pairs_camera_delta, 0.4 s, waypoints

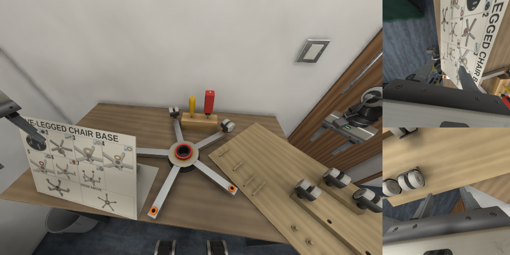R 518 66 496, -5 71 70, -52 -62 59, 64. L -362 45 265, 1 70 71, 40 -66 64, 62. Base. Head 0 46. Camera 529, 0 -69 -72

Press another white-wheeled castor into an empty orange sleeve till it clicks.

R: position x=+41 y=+15 z=-11 rotation rx=-0.2 ry=+0.1 rz=-0.1 | L: position x=+0 y=+0 z=+0 | base forward=+0 left=+0 turn_left=+0.0
